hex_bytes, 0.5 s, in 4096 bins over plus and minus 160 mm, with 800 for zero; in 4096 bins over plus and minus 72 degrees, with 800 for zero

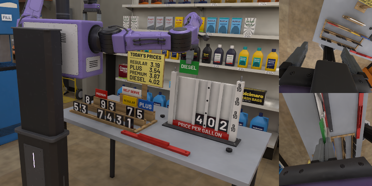R 276 172 1333, 0 100 0, -58 0 -82, 5. L -312 -5 1688, 0 100 0, 91 0 -42, 94. Base. Camera 558, 1 26 97, 100 -4 0

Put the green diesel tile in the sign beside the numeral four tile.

80280282B800800800F0D800800800800800800000800800800
